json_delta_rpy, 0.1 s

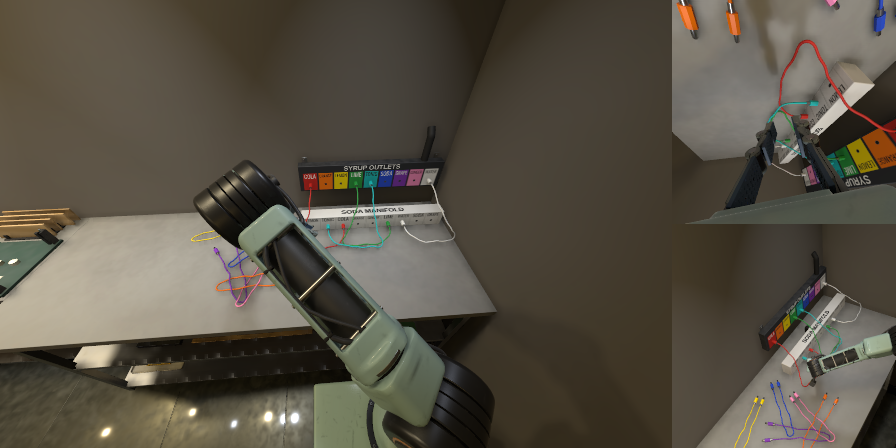R 597 187 154, 30 -56 -77, 89 46 1, 30. Base. Head -4 44. Camera 2 129 756, 72 -5 -69, -7 -100 0

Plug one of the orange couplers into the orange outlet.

{"arm": {"position": {"x": -12.6, "y": 16.1, "z": -10.2}, "rotation": {"roll": 0.0, "pitch": -0.1, "yaw": -3.8}}}
